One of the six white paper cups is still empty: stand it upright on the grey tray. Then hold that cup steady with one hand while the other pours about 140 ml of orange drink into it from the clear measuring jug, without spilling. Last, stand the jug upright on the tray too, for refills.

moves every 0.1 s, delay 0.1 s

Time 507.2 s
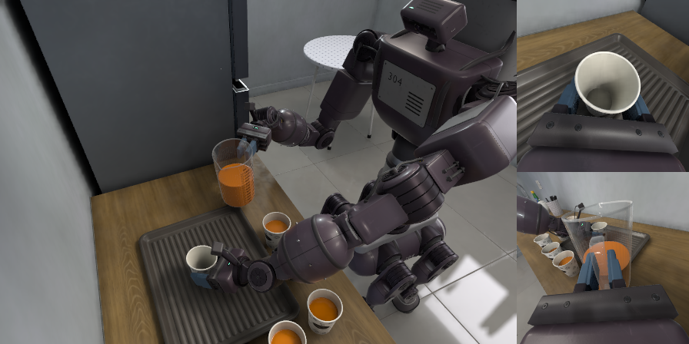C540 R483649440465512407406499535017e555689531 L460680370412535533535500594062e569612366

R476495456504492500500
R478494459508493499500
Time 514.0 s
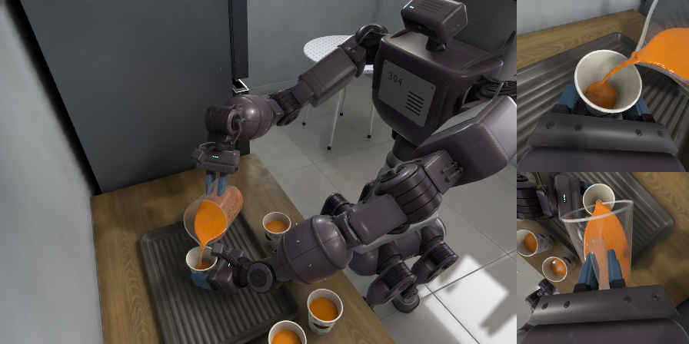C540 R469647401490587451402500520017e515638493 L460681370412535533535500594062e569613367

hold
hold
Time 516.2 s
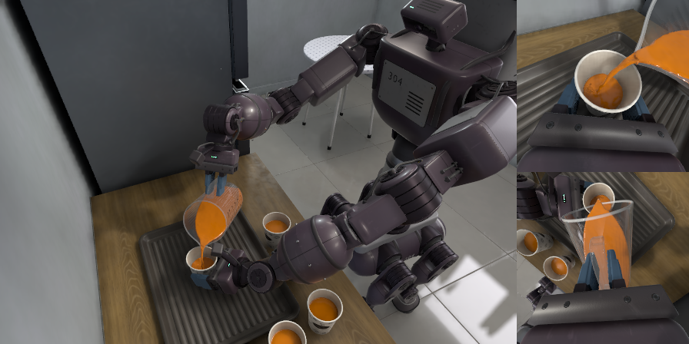C540 R468646400490589455402499520017e515635491 L460681370412535533535500594062e569613367

R500497500501500499500
hold
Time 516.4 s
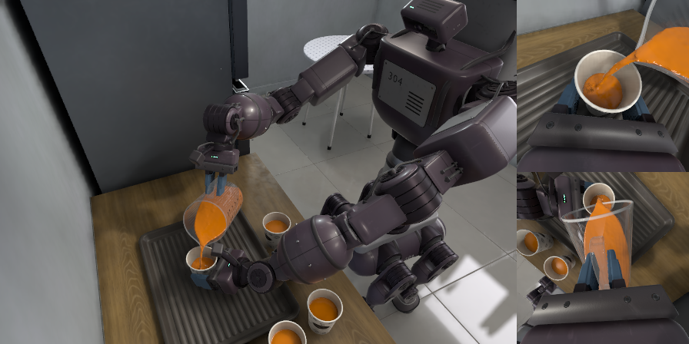C540 R468646400490589455402499520017e515635491 L460681370412535533535500594062e569613367

R501496500502500500500
R501497501501500500500e502502497
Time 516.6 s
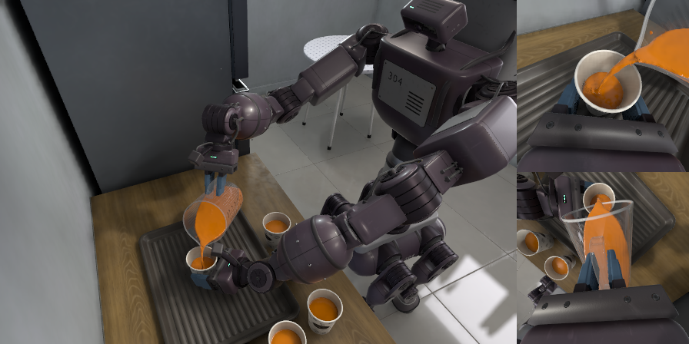C540 R468646400491589455402500520017e515634490 L460681370412535533535500594062e569613367

R501500503497500501500e503511503
R502505506493500502500e503521513
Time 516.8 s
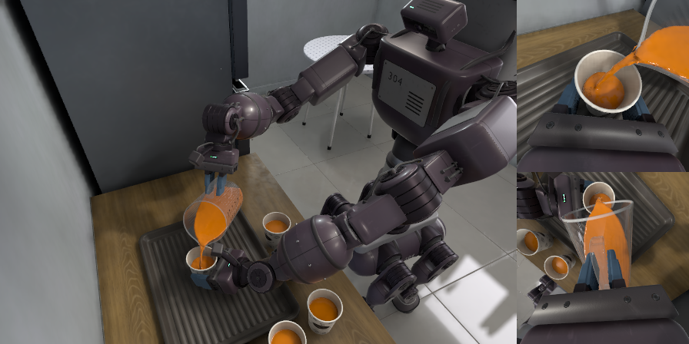C540 R468645400490589456402499520017e515634490 L460681370412535533535500594062e569613367

R501504509490500502500e503524518
R502502509490500502500e503523518
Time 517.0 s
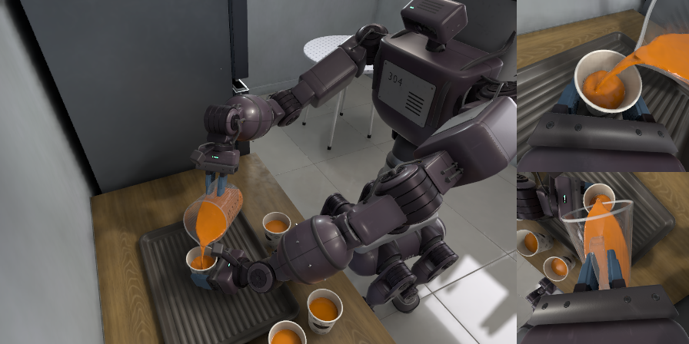C540 R469647401489587452402499520017e516638492 L460681370412535533535500594062e569613367

R502499507491500502500e503518515
R501496505493500502500
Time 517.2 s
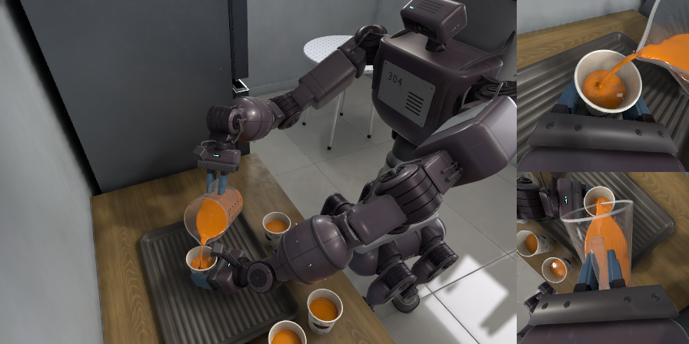C540 R469648403488582445402499520017e516644496 L460681370412535533535500594062e569613367

R500495503496500501500
R501497502
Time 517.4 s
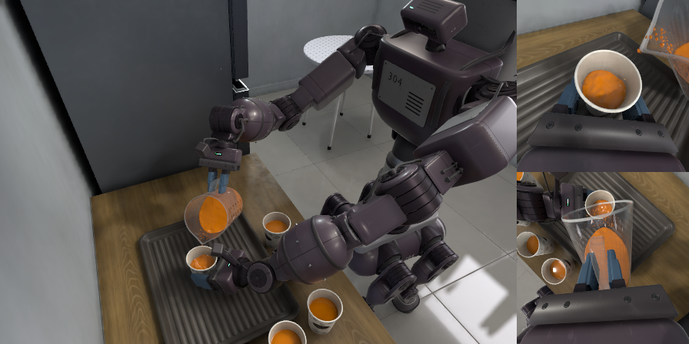C540 R469648404487579440402499520017e517647498 L460681370412535533535500594062e569613367

hold
hold
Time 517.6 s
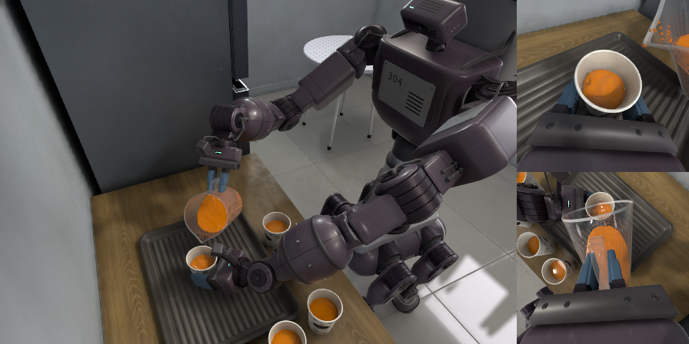C540 R469647404487578439402499520017e517647499 L460681370412535533535500594062e569613367

hold
hold
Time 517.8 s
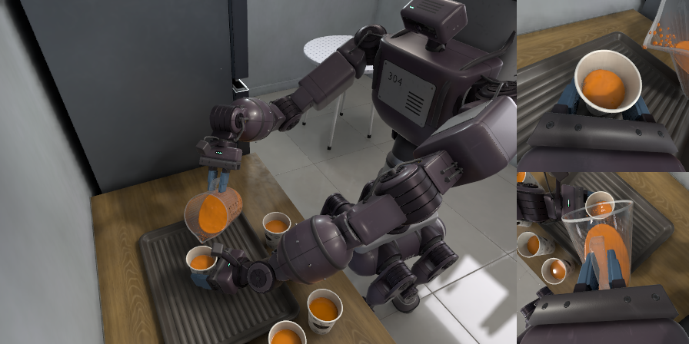C540 R469648404487578439402499520017e517647499 L460681370412535533535500594062e569613367

hold
hold
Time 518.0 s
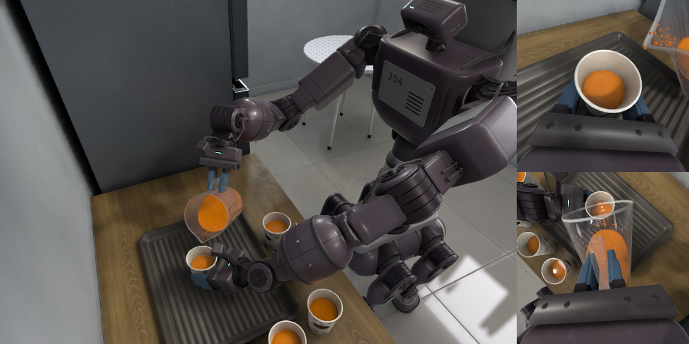C540 R469648404487579440402499520017e517647499 L460681370412535533535500594062e569613367

hold
hold
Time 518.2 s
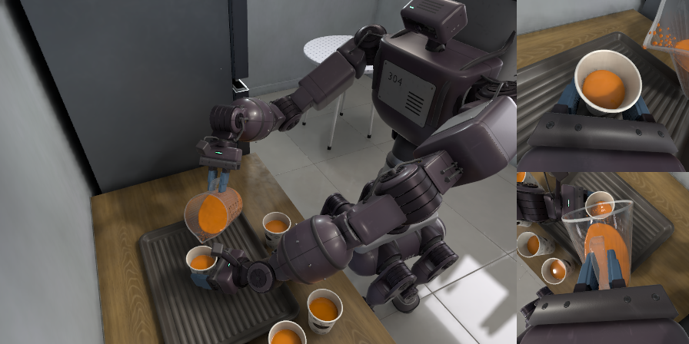C540 R469648404487578439402499520017e517647499 L460681370412535533535500594062e569613367

hold
hold
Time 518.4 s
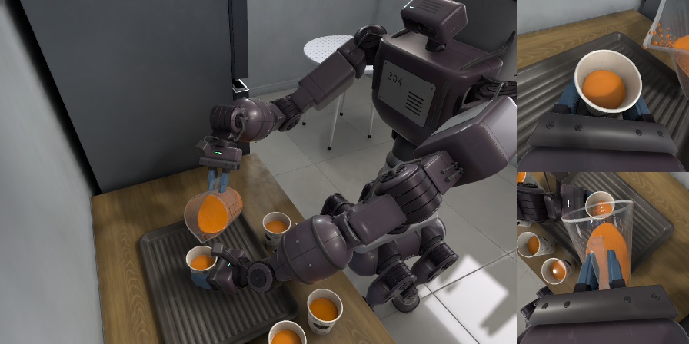C540 R469648404487578439402499520017e517647499 L460681370412535533535500594062e569613367

hold
hold
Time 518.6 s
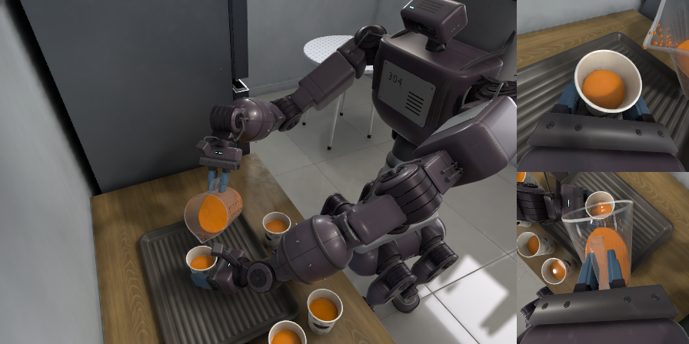C540 R469648404487579440402499520017e517647499 L460681370412535533535500594062e569613367

hold
hold
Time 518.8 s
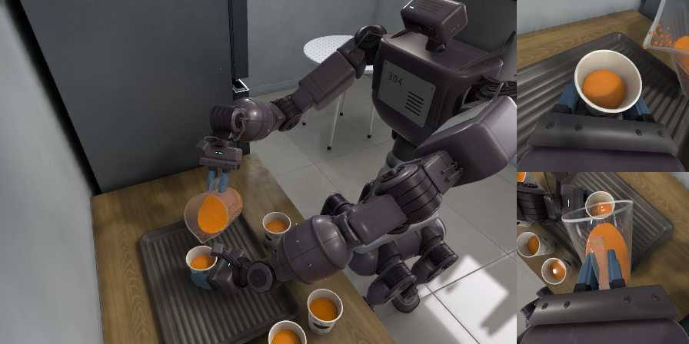C540 R469648404487578439402499520017e517647499 L460681370412535533535500594062e569613367

hold
hold
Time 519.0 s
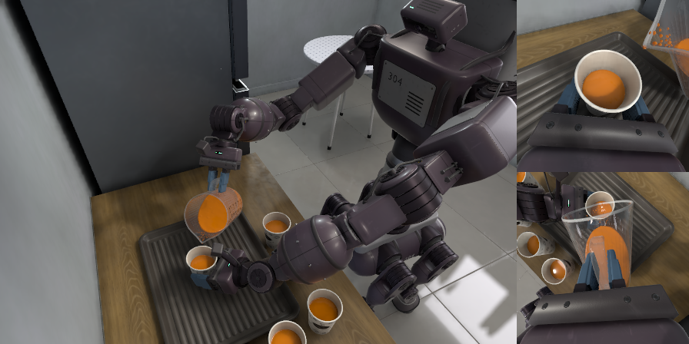C540 R469648404487578439402499520017e517647499 L460681370412535533535500594062e569613367

hold
hold
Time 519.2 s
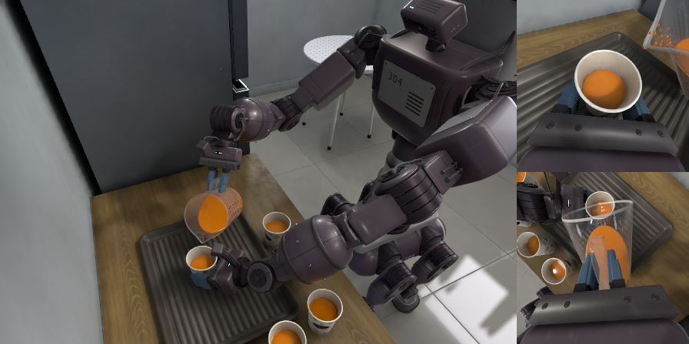C540 R469648404487579439402499520017e517647499 L460681370412535533535500594062e569613367

hold
hold
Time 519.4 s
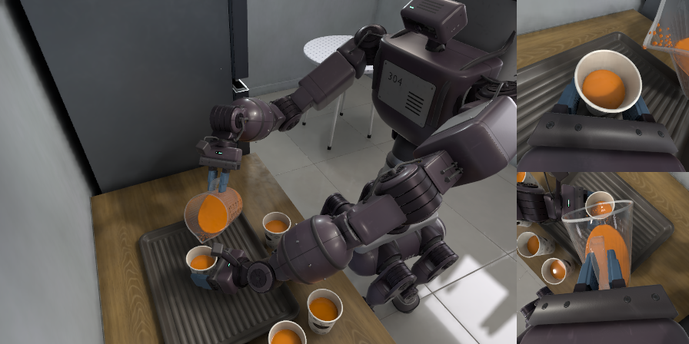C540 R469648404487578439402499520017e517647499 L460681370412535533535500594062e569613367

hold
hold
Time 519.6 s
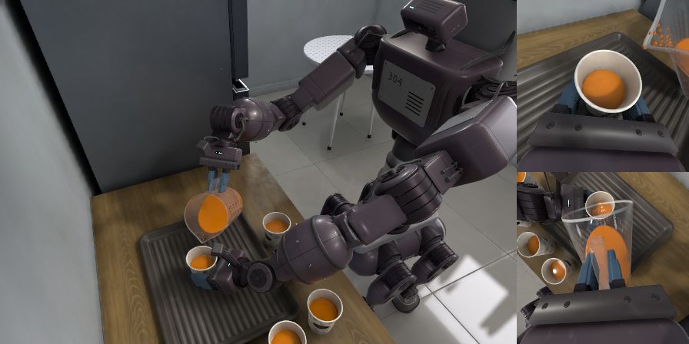C540 R469648404487578439402499520017e517647499 L460681370412535533535500594062e569613367

hold
R502497504495500501500
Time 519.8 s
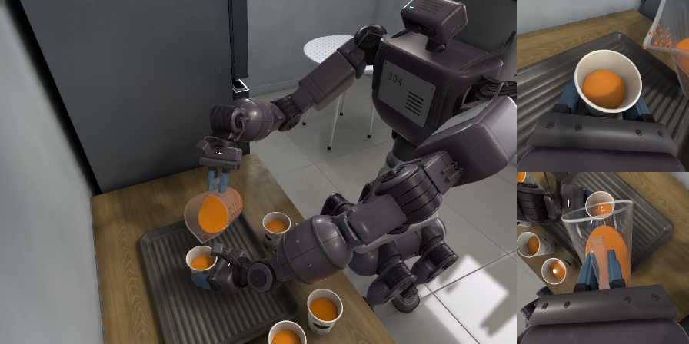C540 R469648404487578439402499520017e517647499 L460681370412535533535500594062e569613367

R503496508490500502500
R504496512487501503500
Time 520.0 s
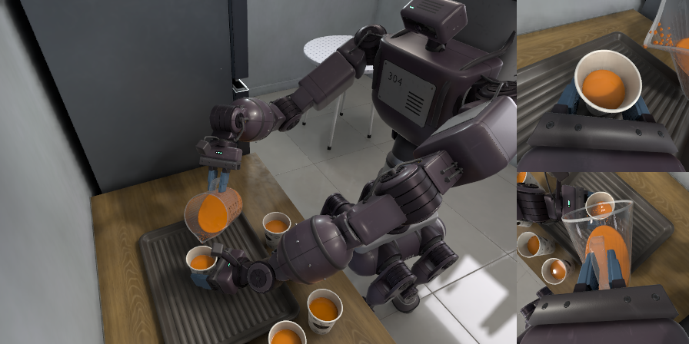C540 R469647404486577438402499520017e517648499 L460681370412535533535500593062e569613367

R505494512485502504500 L501499500500500500532
R508496513484503504500
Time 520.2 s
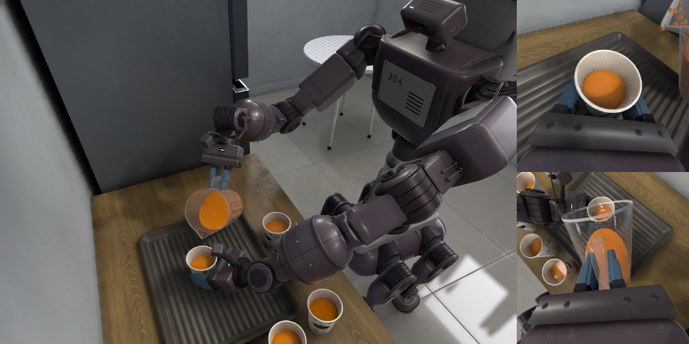C540 R470647406484570431402499521017e519653503 L460681370412535533535500594062e569613367

R509498514484505504500
R511500514484507504500
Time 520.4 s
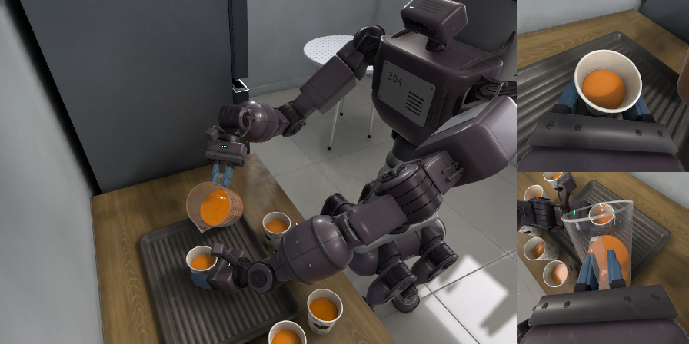C540 R471647409481561423403499523017e522659508 L460681370412535533535500594062e569613367

R512502512484508505500
R511504511484507505500
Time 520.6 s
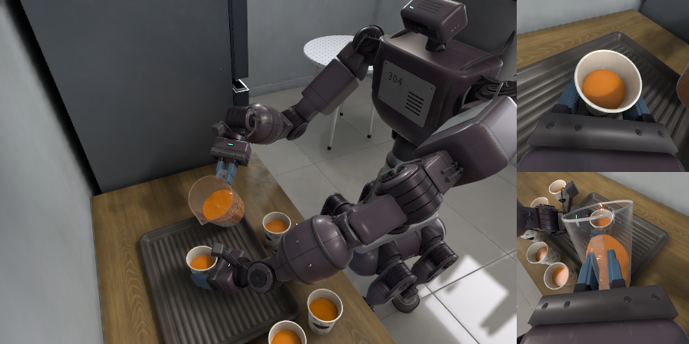C540 R473647412475552418404499528017e527666511 L460681370413535533535500594062e569613367

R508505510484507506500 L502499499
R503505507484506506500e531524506 L511498496
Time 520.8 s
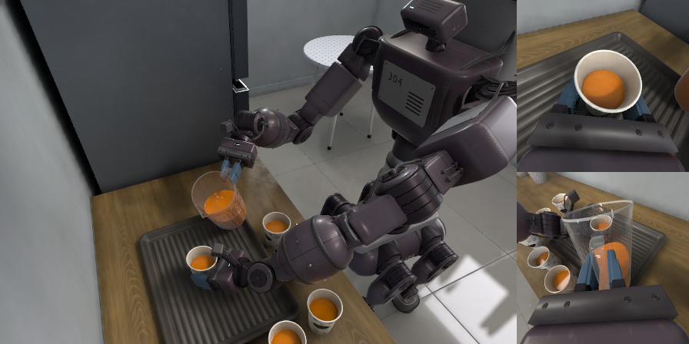C540 R475648414469541414406499534017e533673514 L460681370412535533535500593070e569613367

R500505504484504507500 L522495491
R496506502483503507500 L534486485
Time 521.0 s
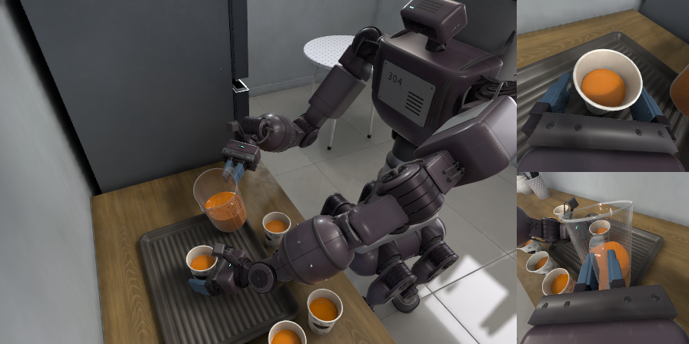C540 R476650416463530412408499538017e539678516 L462681370413535533535500593094e570613365

R494508501484503507500 L541477484
R492510500486502507500 L537465486
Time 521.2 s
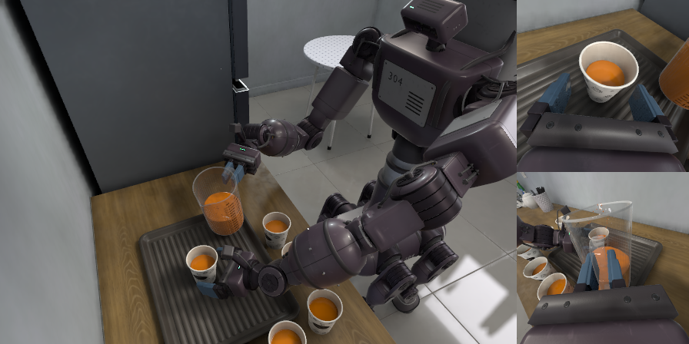C540 R475651416460517410408499540017e543681517 L468679367412535533535500594094e576608359

R493511500488502506500 L530458489
R495514501492501503500 L519461494
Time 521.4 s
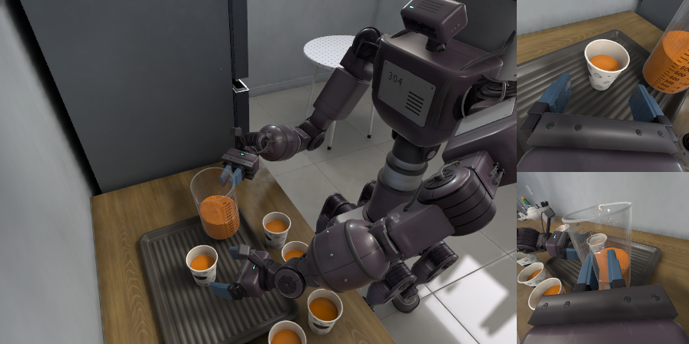C540 R473653416458506409409499542016e545682519 L476673364412535533535500594094e584601352

R499515501 L512470497
R500512500499500501500 L506484499
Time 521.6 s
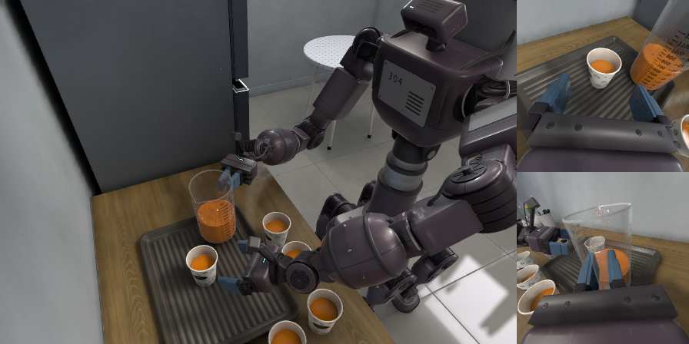C540 R472656416457500410410500543017e545682521 L481664362412535533535500594094e589594348

R501510500 L502494499
L500499500
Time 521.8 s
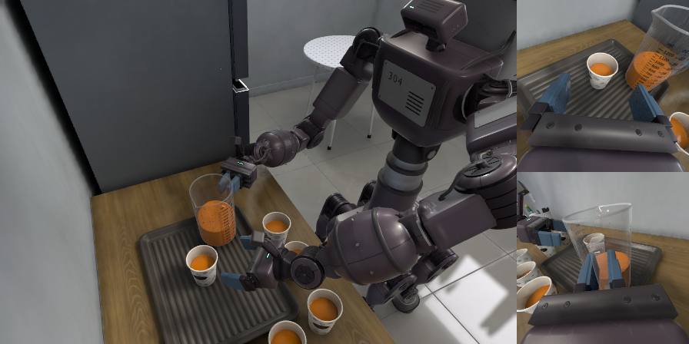C540 R472660416457500410410499543017e545683522 L482660362412535533535500594094e591591347

hold
hold
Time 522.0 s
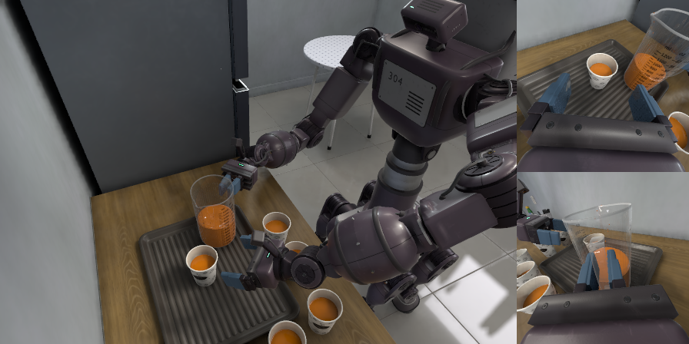C540 R472660416457498410410499543017e544683523 L482660362412535533535500594094e591591347

R500499500500500500500
hold
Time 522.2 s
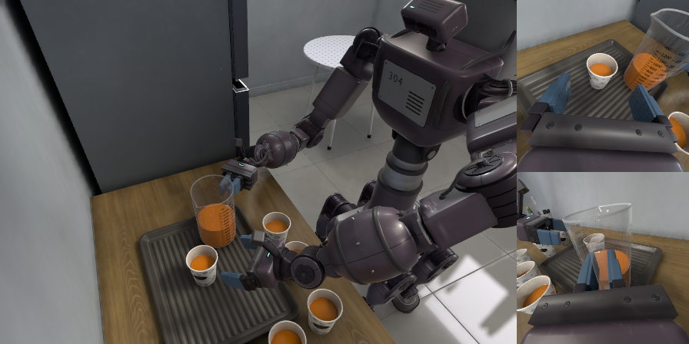C540 R472660416457498410410499543017e544683523 L482660362412535533535500594094e591591347

hold
hold
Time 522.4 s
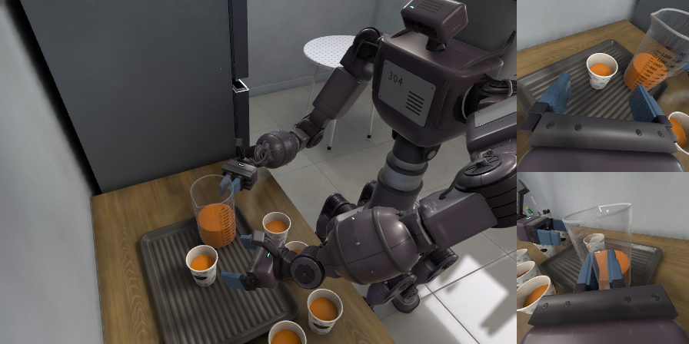C540 R472660416457498410410499543017e544683523 L482660362412535533535500594094e591591347

R500500500500500500517
hold
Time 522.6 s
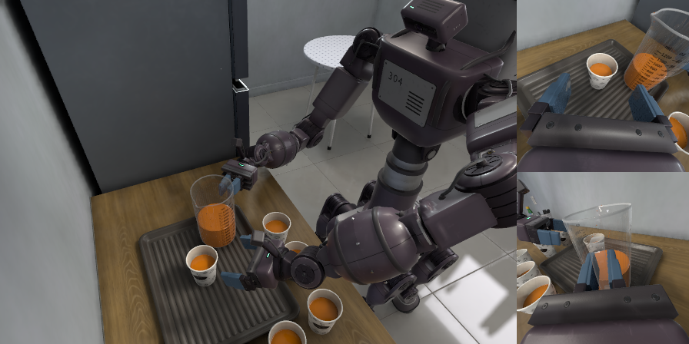C540 R472660416457498410410499543017e544683523 L482660362412535533535500594094e591591347

hold
hold
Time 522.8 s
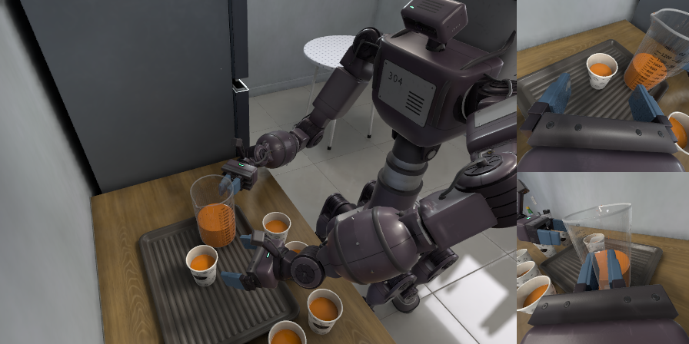C540 R472660416457498410410499543017e544683523 L482660362412535533535500594094e591591347

hold
hold
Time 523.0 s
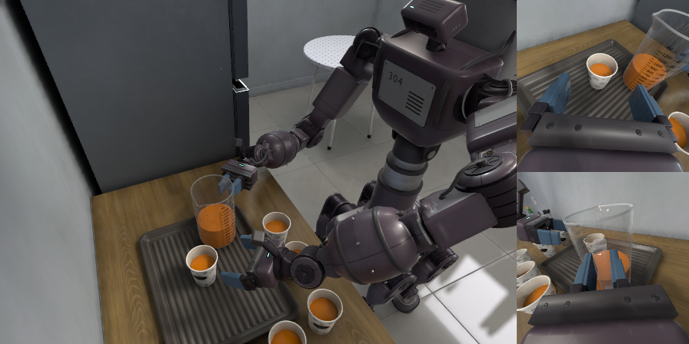C540 R472660416457498410410499543031e544683523 L482660362412535533535500594094e591591347

hold
R503500507
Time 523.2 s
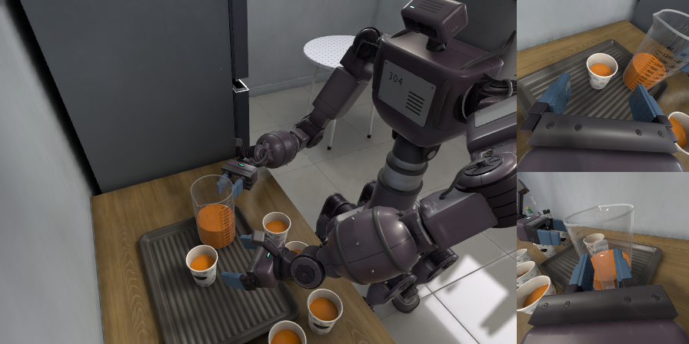C540 R472660416457498410410499543034e544683523 L482660362412535533535500594094e591591347

R507500515501500500500
R512494526
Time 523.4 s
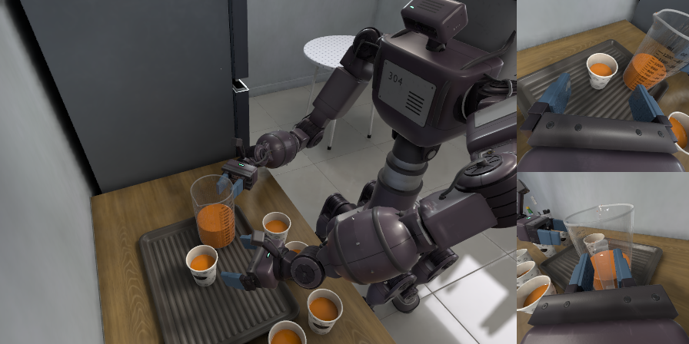C540 R473660417457498410410499543034e545683524 L482660362412535533535500594094e591591347

R515485532501500500540
R517475534504499498540
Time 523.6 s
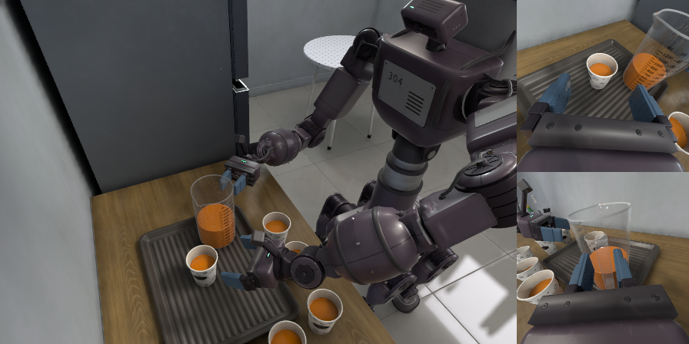C540 R475659422457499410410499543034e548685527 L482660362412535533535500594094e591591347

R517465533508499495540
R514462529512500494540
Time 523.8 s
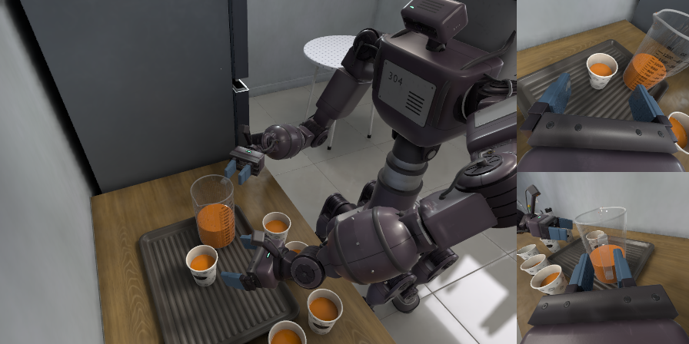C540 R478655429457501410410499543034e551687531 L482660362412535533535500594094e591591347

R511465524513501493540
R507473517511500494532 L500500500
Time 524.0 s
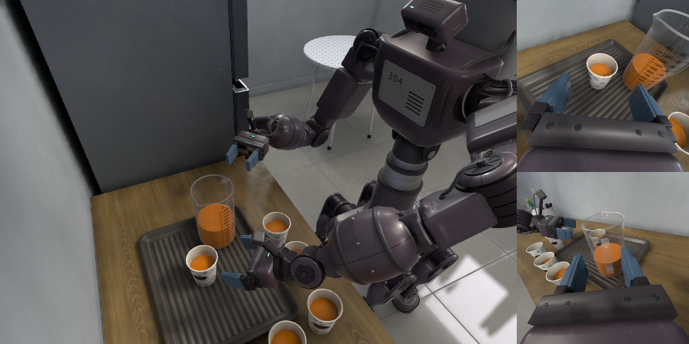C540 R482647435458510410409499542062e551687531 L482660362412535533535500594094e591591347

R505481511508500496500
R503489506505500498500
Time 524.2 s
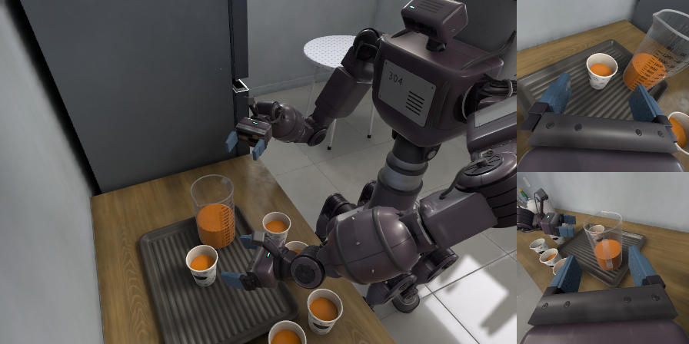C540 R483641439458519411410500543083e548686531 L482660362412535533535500594094e591591347

hold
hold
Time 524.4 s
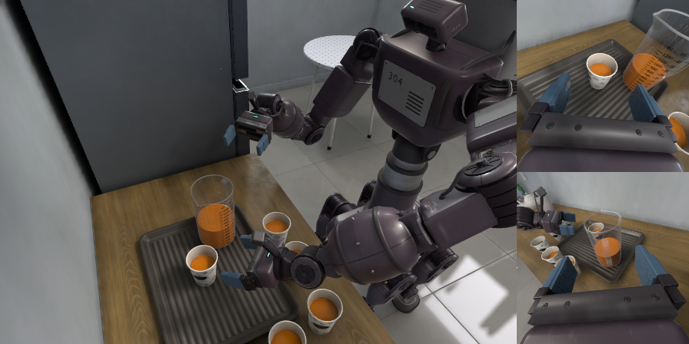C540 R484639441458524412410499543094e546684531 L482660362412535533535500594094e591591347

hold
hold
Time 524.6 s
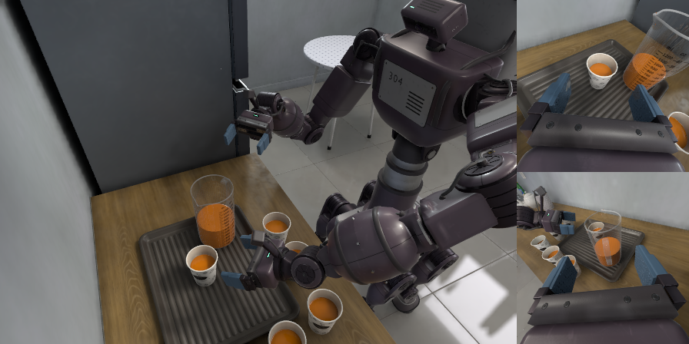C540 R484639441458524412410499543094e545684531 L482660362412535533535500594094e591591347

hold
hold
